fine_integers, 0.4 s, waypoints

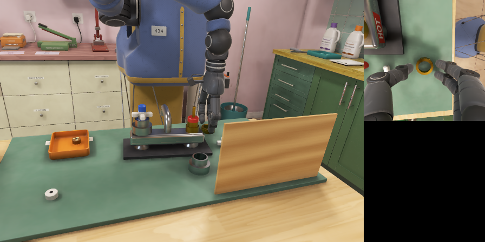R 610 44 46, 0 0 -100, -99 13 0, 52, tips 0 -38 177, 15 36 178, -15 36 178. Base. Camera 1365 -271 410, -88 26 -41, 25 97 6
60980,4394,4614,20759,-23562,-40,5158,0,-3772,17654,1517,3640,17831,-1517,3633,17798,0,0,0

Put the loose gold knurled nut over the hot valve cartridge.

60962,4412,3484,20766,-23570,-23,4047,0,-3272,17654,1517,3048,17831,-1517,3133,17798,0,2,-1
